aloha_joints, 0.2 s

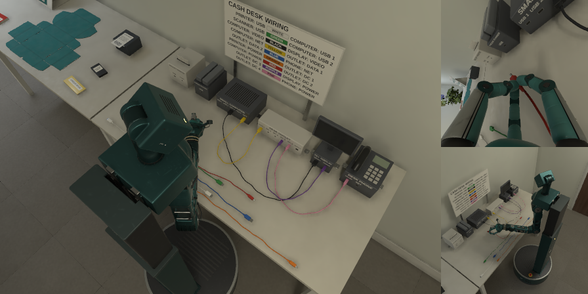R joints -38 -11 114 90 0 90, 449 292 90, 69 56 -45, -36 -28 -89, 1, tips 0 0 146, 11 7 152, -11 6 152. Torso joints 595. Base. Camera -162 -403 1292, 40 35 -85, 63 -77 -3
[-0.665, -0.191, 1.988, 1.578, -0.007, 1.571, 0.00, 0.000, 0.000, 0.146, 0.011, 0.007, 0.152, -0.011, 0.006, 0.152, 0.595, 0.000, 0.000, 0.000]

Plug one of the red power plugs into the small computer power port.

[-0.660, -0.183, 2.003, 1.905, 0.137, 1.221, 0.06, 0.000, 0.006, 0.142, -0.014, -0.008, 0.134, 0.014, -0.008, 0.134, 0.595, 0.000, 0.000, 0.000]
